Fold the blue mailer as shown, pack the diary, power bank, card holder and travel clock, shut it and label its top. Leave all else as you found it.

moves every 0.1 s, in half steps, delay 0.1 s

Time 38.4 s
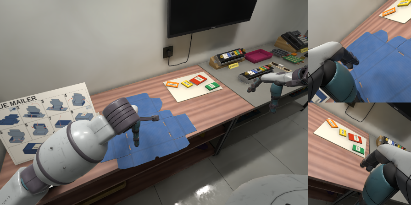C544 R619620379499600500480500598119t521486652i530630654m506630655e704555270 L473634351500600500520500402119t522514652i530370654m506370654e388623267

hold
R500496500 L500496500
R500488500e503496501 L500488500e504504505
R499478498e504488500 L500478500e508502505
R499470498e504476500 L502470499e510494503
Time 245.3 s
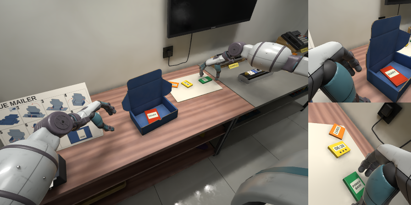C544 R592657482498600500417498556085t521504653i530610654m506609655e688593382 L444632363547586521512517402069t522487653i530397654m506397654e425579214

R491494523503548501500t500505500i500496500m500496500
R494496517502538499500t500505500
R496498512502528499500t500501500i500498500m500499500
R496498506502516499500t500506500i500495500m500497500
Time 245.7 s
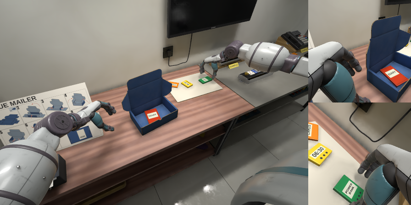C544 R590655486499600501443499582074t521510653i530605654m506605655e686594383 L444632363547586521512517402069t522487653i530397654m506397654e425579214

Rt500502500i500499500m500499500
R500500500t500501500i500501500
Rm500501500
R500502500500498500500t500498500i500502500m500502500
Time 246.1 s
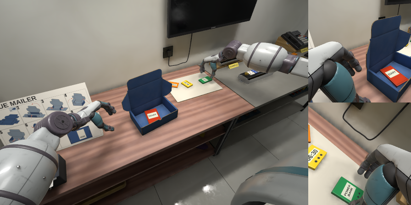C544 R590655487499600502447498585071t521512653i530603654m506603655e685594383 L444632363547586521512517402069t522487653i530397654m506397654e425579214

R500502500500488500500i500502500m500502500
R500500500500474500500
R502500499500462500500t500497500i500503500m500503500
R500500500500454500500t500498500i500501500m500501500e493490509
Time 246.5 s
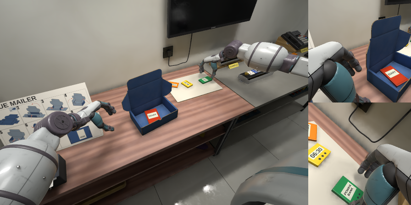C544 R590655487499600502433498574075t521511653i530606654m506606655e685593383 L444632363547586521512517402069t522487653i530397654m506397654e425579214

R500500500500452500500t500495500i500504500m500504500
R500498500498452501500t500499500i500501500m500501500
R500500500498450501500t500496500i500504500m500504500
R500500500498450501500t500499500i500501500m500501500
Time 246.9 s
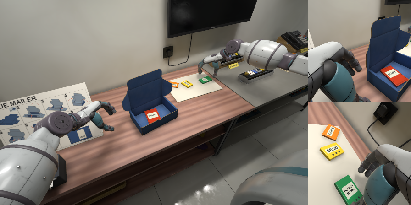C544 R590655487498600501411498545081t521507653i530608654m506608655e681593386 L444632363547586521512517402069t522487653i530397654m506397654e425579214

R499500498499450498500t500495500i500504500m500505500
R500500500499450498500t500499500i500501500m500501500
R500500500499452498500t500496500i500504500m500504500
R500500500499452498500t500499500i500502500m500501500
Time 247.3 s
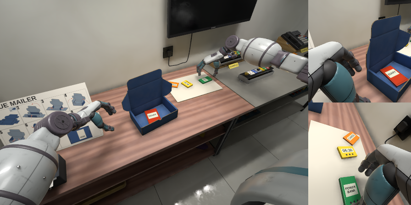C544 R590655486498600501401498514086t521505653i530611654m506612655e673593389 L444632363547586521512517402069t522487653i530397654m506397654e425579214

R500500500499450498500t500495500i500505500m500505500
R500502500497450499500t500498500i500501500m500502500
R500500500499452498500t500495500i500504500m500505500
R500500500499452496500t500498500i500502500m500502500
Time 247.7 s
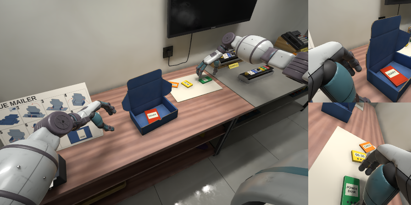C544 R590655486497600500403497477094t521501653i530615654m506615655e659591394 L444632363547586521512517402069t522487653i530397654m506397654e425579214

R500500500499460496500t500495500i500505500m500505500
R499498498499472496500t500494500i500506500m500506500
R502500499500486496500
Ri500503500
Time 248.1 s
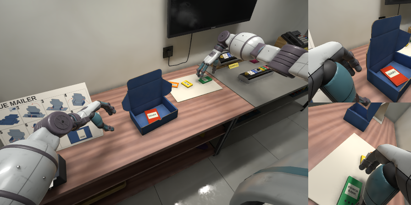C544 R590655486498600499412497453106t521494653i530621655m506621655e642584398 L444632363547586521512517402069t522487653i530397654m506397654e425579214

R503500501499500498500
hold
hold
R498514501
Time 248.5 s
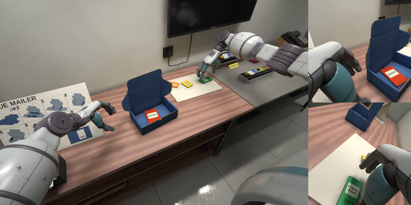C544 R590655486498600499412498452110t521493653i530623655m506623655e640583399 L444632363547586521512517402069t522487653i530397654m506397654e425579214

R499530503500502500500
R499544503
R499548503500502500500
R498536501e437484503
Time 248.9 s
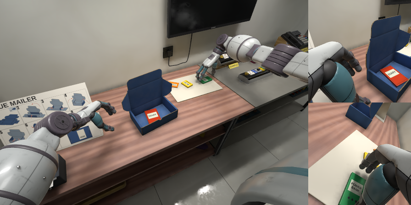C544 R590662487498600499412498453110t521493653i530623655m506623655e635584399 L444632363547586521512517402069t522487653i530397654m506397654e425579214

R500520500e451484501
R500506500e475490501
hold
hold
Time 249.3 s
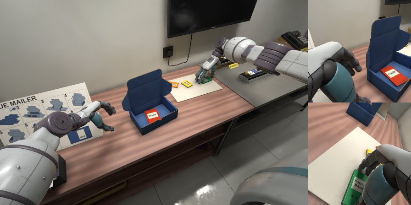C544 R589666486498600499411498454110t521493653i530623655m506623655e625581399 L444632363547585521512517402069t522487653i530397654m506397654e425579214

hold
Re508504499
R502500499e532514499 L501500497 B501500500
R503500497e548522497 L503500497 B502500500
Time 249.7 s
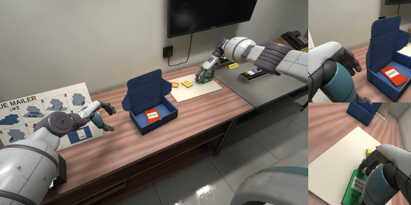C544 R589666487498600499411498454110t521493653i530623655m506623655e625581399 L444632363547585521512517402069t522487653i530397654m506397654e425579214

R507500495e552522495 L505500496 B503500501
R506500493e551520493 L504500494 B504500501
R507502489e548520492 L503500492 B505500501
R507500489 L505500492 B506500501
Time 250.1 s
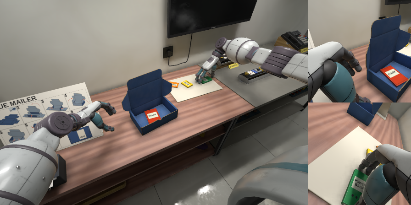C544 R590666486499600499411498454110t521493653i530623655m506623655e637587400 L444632363547586521512517402069t522487653i530397654m506397654e425578214

R508500488 L507500491 B507500501
R508500488 L509500490 B507500501
R510502488500502500500 L507500491 B507500501
R508500488 L507500489 B506500501
